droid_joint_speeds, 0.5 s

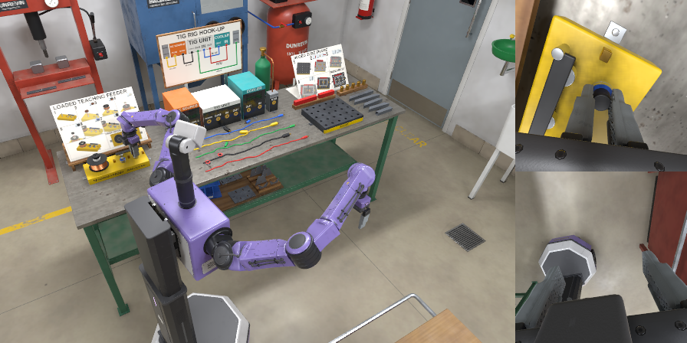R joints 143 53 52 75 69 132 147, 516 -401 1123, 0 0 -100, 0 -100 0, 94. L joints 125 33 -91 91 85 -85 92, 119 725 923, 0 1 -100, 12 -99 -1, 20. Torso joints 675. Base. Camera -372 -952 2197, 47 59 -65, 79 -62 0

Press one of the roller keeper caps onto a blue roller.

[0.00, 0.00, 0.00, 0.01, 0.00, 0.00, 0.01, 0.00, -0.01, 0.02, 0.02, -0.02, -0.01, 0.01, 0.01, 0.64, 0.001, 0.000, 0.000, 0.000]
